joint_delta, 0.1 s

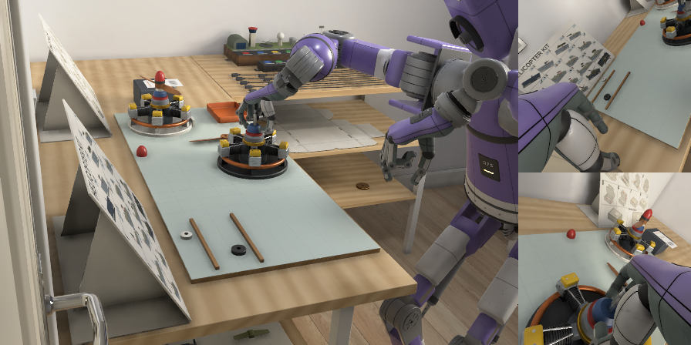R joints 135 99 -97 134 53 -100 108, 385 -456 102, 14 2 -99, 26 -97 2, 20, tips 17 22 107, 17 70 109, 6 45 63, -10 42 56. L joints 150 51 -95 121 99 -61 23, 462 70 214, 0 0 -100, -65 76 0, 18, tips 15 -25 125, 15 -70 126, 6 -44 74, -10 -40 66. Torso joints 312. Base. Camera 1300 679 675, -58 -70 -43, -79 62 6

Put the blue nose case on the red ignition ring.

R501500501500501498499504t500497500i499503500m500500500r500500500 L500500500500500500500499t500500500i500501500m500501499r500500499 B500500500
